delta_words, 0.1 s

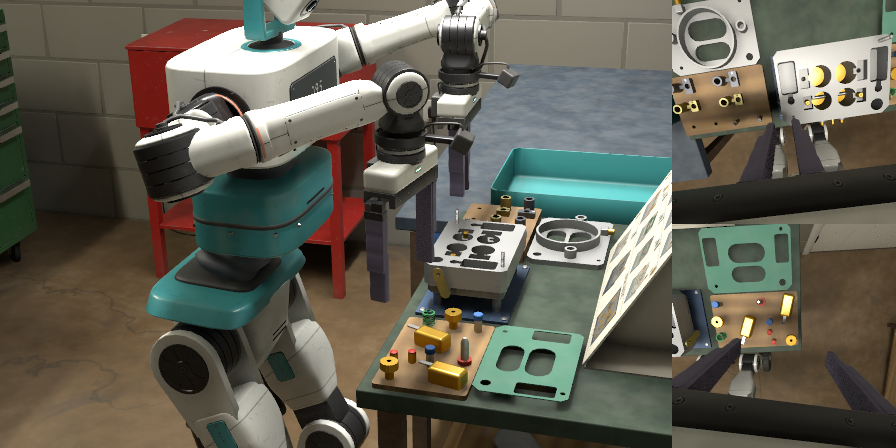R 69 625 1341, 0 100 0, -50 0 -87, 128. L 186 646 1723, 0 100 -1, -32 -1 -95, 25. Base. Camera 794, -1 38 92, 100 4 0

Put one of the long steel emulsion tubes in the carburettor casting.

R right 0 tipaway 0 L right 7 down 28 away 37 tipaway 1 B500500500
